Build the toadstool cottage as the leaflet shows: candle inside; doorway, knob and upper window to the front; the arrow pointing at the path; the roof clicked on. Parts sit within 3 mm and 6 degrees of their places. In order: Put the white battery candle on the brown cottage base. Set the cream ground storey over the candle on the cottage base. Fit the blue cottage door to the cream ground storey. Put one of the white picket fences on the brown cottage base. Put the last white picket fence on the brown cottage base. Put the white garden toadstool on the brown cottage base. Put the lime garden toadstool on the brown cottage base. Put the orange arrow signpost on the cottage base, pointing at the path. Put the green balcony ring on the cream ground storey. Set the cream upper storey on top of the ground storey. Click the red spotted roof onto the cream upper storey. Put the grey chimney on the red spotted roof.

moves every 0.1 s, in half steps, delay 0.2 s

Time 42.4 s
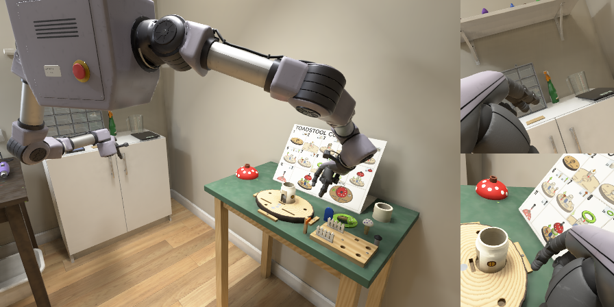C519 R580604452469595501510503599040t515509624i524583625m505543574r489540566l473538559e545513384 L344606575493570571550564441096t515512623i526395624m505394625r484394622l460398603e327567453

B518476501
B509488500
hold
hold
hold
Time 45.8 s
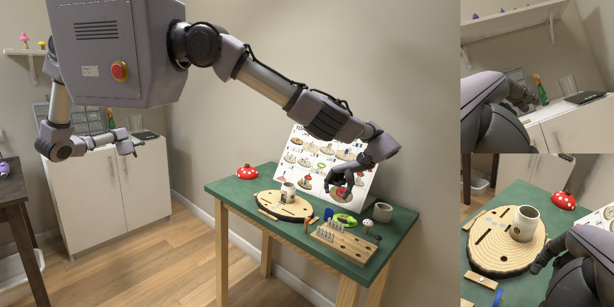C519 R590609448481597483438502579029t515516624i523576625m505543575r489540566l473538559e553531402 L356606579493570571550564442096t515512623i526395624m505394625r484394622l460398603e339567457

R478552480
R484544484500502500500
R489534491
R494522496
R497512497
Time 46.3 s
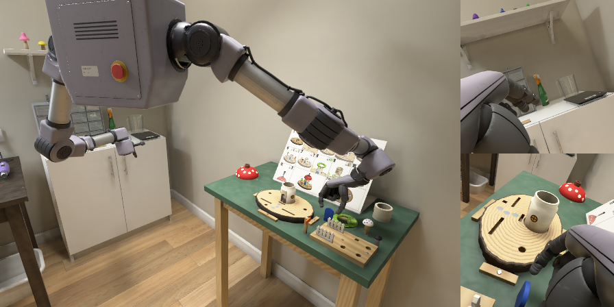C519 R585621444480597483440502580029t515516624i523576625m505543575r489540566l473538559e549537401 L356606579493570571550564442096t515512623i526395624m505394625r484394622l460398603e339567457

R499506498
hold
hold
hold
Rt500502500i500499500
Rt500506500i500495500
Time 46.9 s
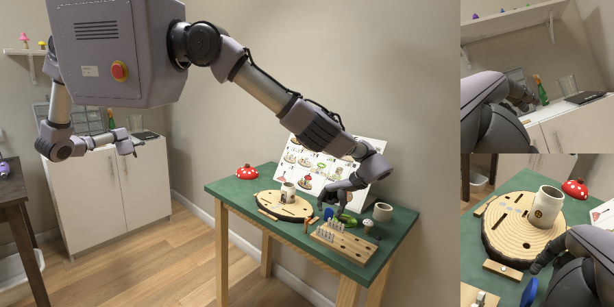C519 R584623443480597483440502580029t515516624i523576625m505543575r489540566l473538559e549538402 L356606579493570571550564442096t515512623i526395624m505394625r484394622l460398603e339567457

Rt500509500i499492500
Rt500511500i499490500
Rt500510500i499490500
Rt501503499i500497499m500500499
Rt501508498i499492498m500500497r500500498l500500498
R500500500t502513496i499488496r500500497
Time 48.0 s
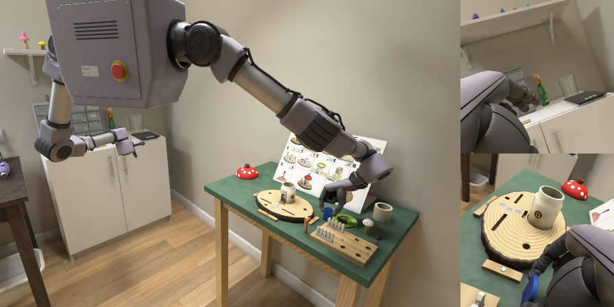C519 R584622444480597483440502580013t514527624i522566625m505544570r489540561l473538556e549537401 L356606579493570571550564442096t515512623i526395624m505394625r484394622l460398603e339567457

R500476500
R500476500m500500497r500501497l500501498
R500480500
R500486500m500500497l500501498
Rm500501498r500501499l500501498
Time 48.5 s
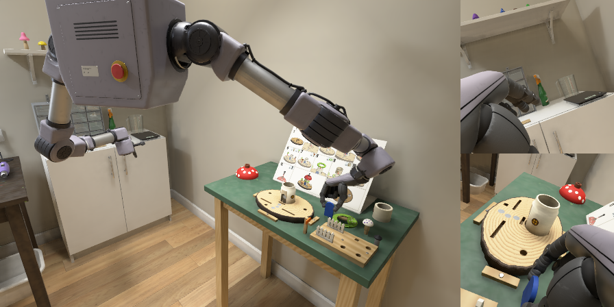C519 R585617444481597483440502580013t514527624i522566625m505544565r488541557l473538553e551532397 L356606579493570571550564441096t515512623i526395624m505394625r484394622l460398603e339567457

R500498500
hold
Rm500501499r500501499l500501499
R500498500
R502490506
R505478515
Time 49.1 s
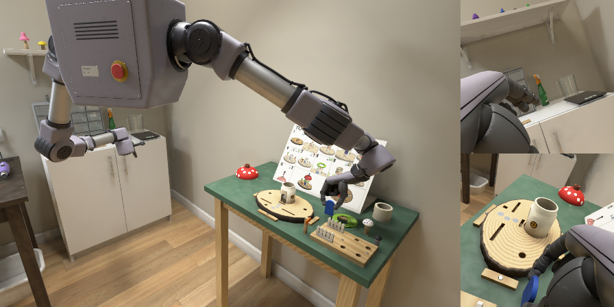C519 R585616443480597483440502580014t514527624i522566625m505545563r488542556l472540551e551532396 L356606579493570571550564442096t515512623i526395624m505394625r484394622l460398603e339567457

R511462530
R513450544
R516446552
R515450550t504514497
R512462540
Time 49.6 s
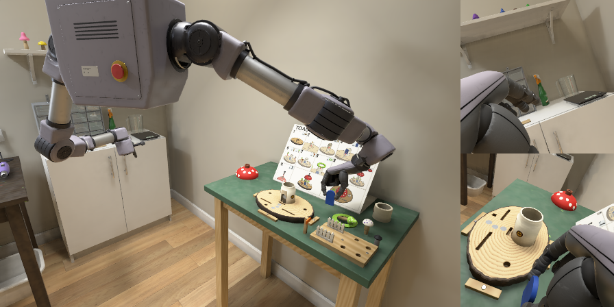C519 R587606452481597483440502580014t514527624i522566625m505545562r488543556l472540550e554529399 L356606579493570571550564442096t515512623i526395624m505394625r484394622l460398603e339567457

R507480525
R502494512
hold
hold
hold
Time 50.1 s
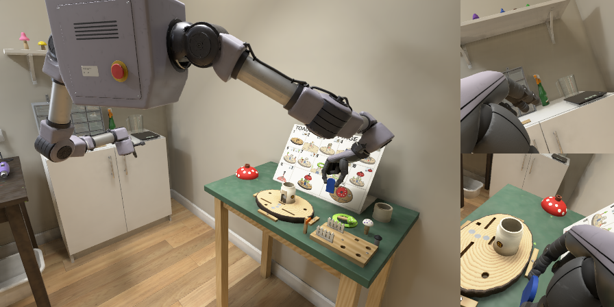C519 R589601458480597483440502580014t515527624i522566625m505545562r488543556l472540550e554529403 L356606579493570571550564442096t515512623i526395624m505394625r484394622l460398603e339567457

B498504497
B494513489
R497500499 B489527478
B484540467
B481551458
B478558452
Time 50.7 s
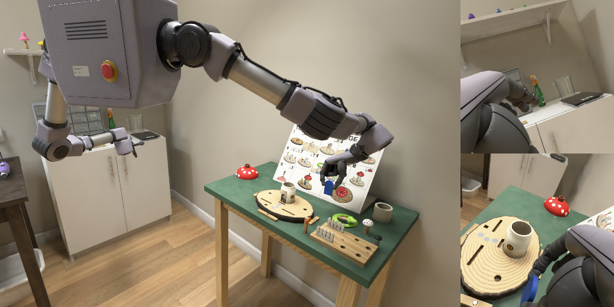C519 R581600448480597484444502583014t515527624i522566625m505545562r488543556l472540550e543529396 L355606582497570571547564439096t515512623i526395624m505394625r484394622l460398603e331567461

B477560450
B478556453
B481550458
B485541466
B489529475
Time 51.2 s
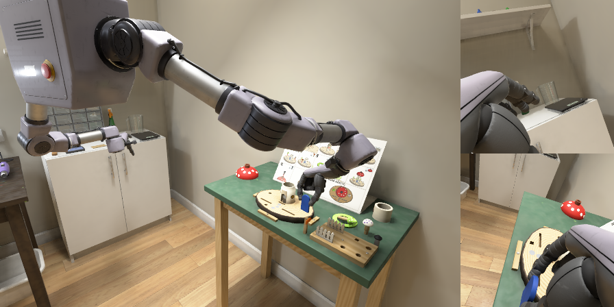C519 R551601421477597488459502591014t515527624i522566625m505545562r488543556l472540550e506529376 L350606591508570571536564432096t515512623i526395624m505394625r484394622l460398603e308567476

B495513488
hold
Rt502514496
hold
hold
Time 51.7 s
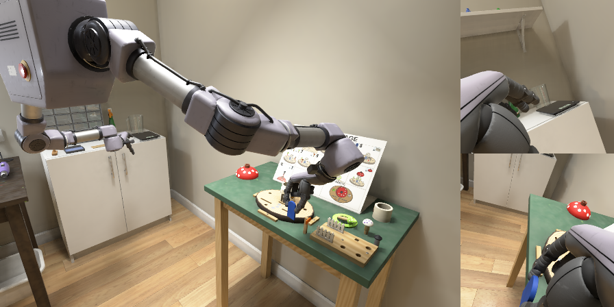C519 R544600415477597489463502593014t515527624i522566625m505545562r488543556l472540550e495529372 L351606594512570570533564430096t515512623i526395624m505394625r484394622l460398603e302567481

hold
hold
R500500506494506502500
R501500515489512504500
R503502527477522506500
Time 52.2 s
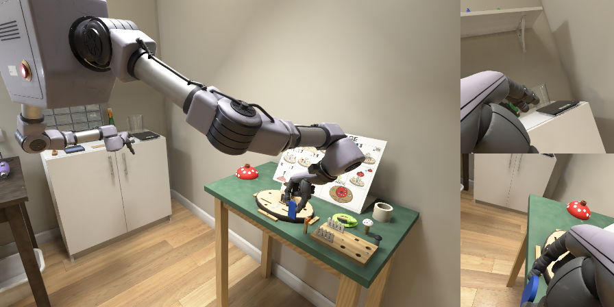C519 R543600416476596488464503593014t515527624i522566625m505545562r488543556l472540550e495529372 L350606594512570570533564430096t515512623i526395624m505394625r484394622l460398603e302567481

R504504535467530509500
R504506541459540510500
R504508541454548508500
R503508539453552506500
R504510537454554503500
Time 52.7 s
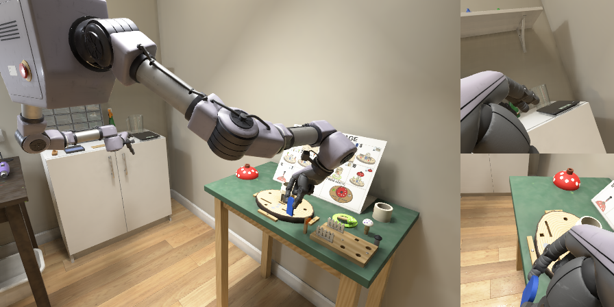C519 R544601423462587470492529595014t515527624i522566625m505545562r488543556l472540550e495537383 L350606594512570570533564431096t515512623i526395624m505394625r484394622l460398603e302567481

R504510537455556499500
R504508535458556495500
R503508533459558493500
R504510530463560490500
R502510531465560485500
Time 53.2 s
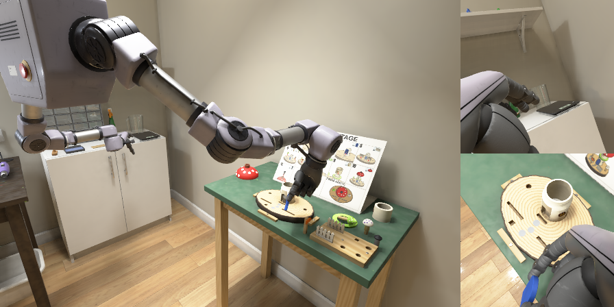C519 R544603432444574463535562571014t515527624i522566625m505545562r488543556l472540550e492544396 L350606594512570570533564431096t515512623i526395624m505394625r484394622l460398603e302567481

R502508529466562482500
R500508530469562479500
R500508530473560478500
R499508528476562474500
R499506528479560471500
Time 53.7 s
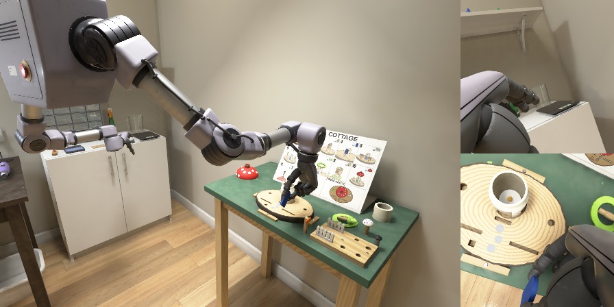C519 R545605440438574475571567522014t515527624i522566625m505545562r488543556l472540550e488549404 L350606594512570570533564430096t515512623i526395624m505394625r484394622l460398603e302567481

R497508528483560468500
R495508529486562465500
R495508529489560463500
R495506529493560460500
R493508530496558459500
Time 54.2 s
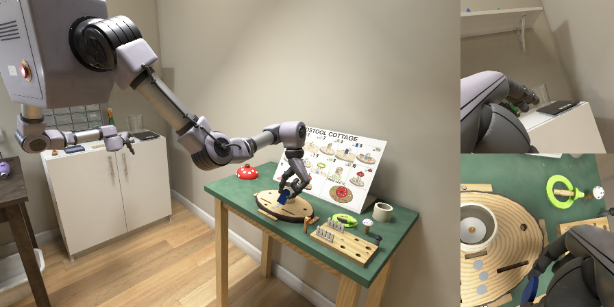C519 R545607448452588494585544470014t515527624i522566625m505545562r488543556l472540550e480556410 L350606594512570570533564430096t515512623i526395624m505394625r484394622l460398603e302567481

R493510530500556458500
R492510530503554454500
R492512532505554454500
R492516532510550454500
R493520534511544458500
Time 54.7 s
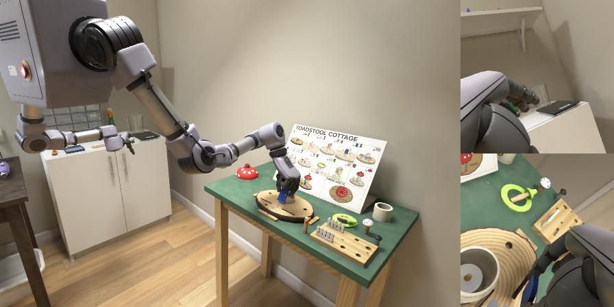C519 R545610456490599509570513430014t515527624i522566625m505545562r488543556l472540550e468563417 L350606594512570570533564430096t515512623i526395624m505394625r484394622l460398603e302567481

R493522530509534465500
R496522525508526474500
R498516513506514485500
R500512506504506492500
R501506502501502497500
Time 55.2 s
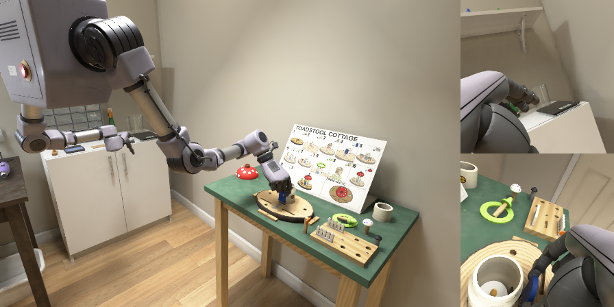C519 R545615463520597515550503413014t515527624i522566625m505545562r488543556l472540550e460565424 L350606594512570570533564430096t515512623i526395624m505394625r484394622l460398603e302567481

hold
hold
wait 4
R503500501
hold
hold
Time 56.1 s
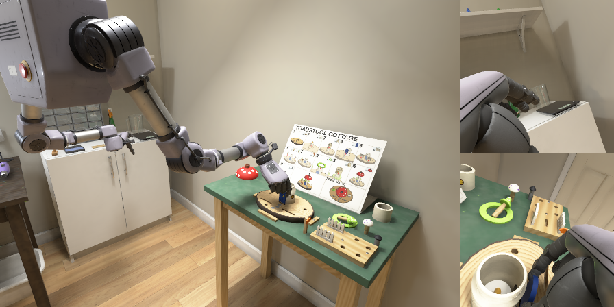C519 R545615464522596515549502413014t515527624i522566625m505545562r488543556l472540550e460565425 L350606594512570570533564430096t515512623i526395624m505394625r484394622l460398603e302567481

hold
R497502499
R498504501
R498508501500498500500
R498512501
R497510499
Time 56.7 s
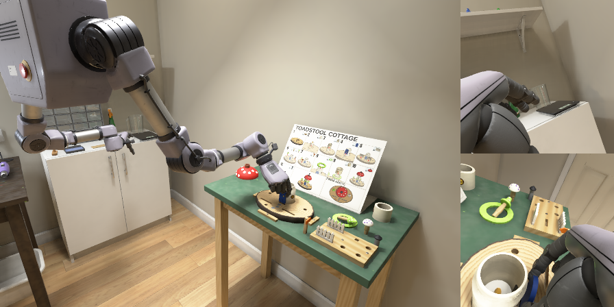C519 R545616464522596515549502413014t515527624i522566625m505545562r488543556l472540550e460565425 L350606594512570570533564430096t515512623i526395624m505394625r484394622l460398603e302567481

R500508500
hold
hold
hold
R500504500
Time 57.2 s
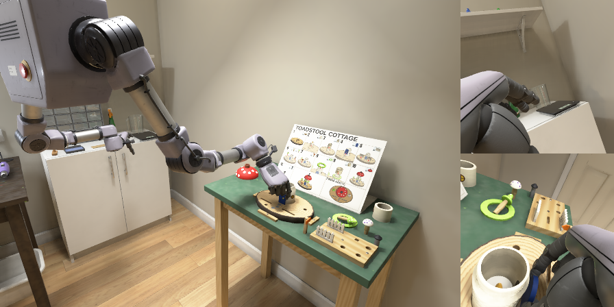C519 R545618464522596515550502413014t515527624i522566625m505545562r488543556l472540550e460565425 L350606594512570570533564430096t515512623i526395624m505394625r484394622l460398603e302567481

R500508500
R500510500
R500510500
hold
hold
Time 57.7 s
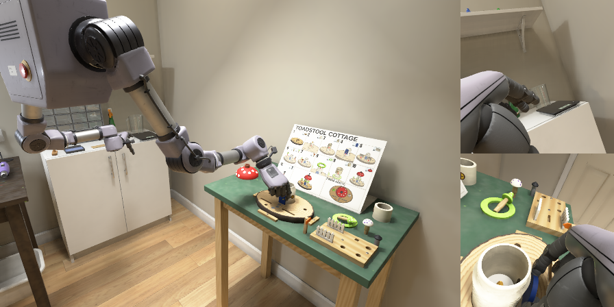C519 R545620464522596515550502413014t515527624i522566625m505545562r488543556l472540550e460565425 L350606594512570570533564430096t515512623i526395624m505394625r484394622l460398603e302567481

hold
Rt501507499i499493498
Rt499500500i500499500
Rt500499500i500501500
hold
Rt501500500i500501500
